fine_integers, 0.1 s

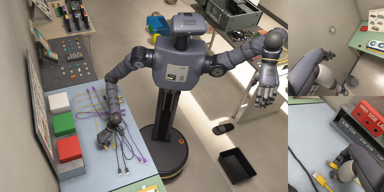R 391 -388 15, 5 5 -100, 65 -76 0, 11, tips 14 26 125, 15 62 125, 6 44 74, -10 40 66, -21 39 60. L 449 304 704, 0 0 -100, -100 0 0, 96, tips 15 12 123, 21 -106 124, 4 -106 125, -13 -107 122, -28 -104 102. Base. Camera 1191 -116 1423, -67 -4 -74, -11 99 5
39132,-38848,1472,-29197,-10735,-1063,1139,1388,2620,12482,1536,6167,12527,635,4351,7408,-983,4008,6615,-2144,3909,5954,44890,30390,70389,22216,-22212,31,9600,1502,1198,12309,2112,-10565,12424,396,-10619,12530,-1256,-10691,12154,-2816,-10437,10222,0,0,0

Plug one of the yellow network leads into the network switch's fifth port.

39164,-39022,936,-29264,-10727,-1038,311,1483,3253,12381,1584,5777,12528,622,4356,7401,-987,4009,6620,-2108,3902,5890,45095,30231,70373,22215,-22210,-2,9600,1502,1197,12309,2112,-10565,12424,396,-10619,12530,-1256,-10691,12154,-2816,-10437,10222,3,-1,5
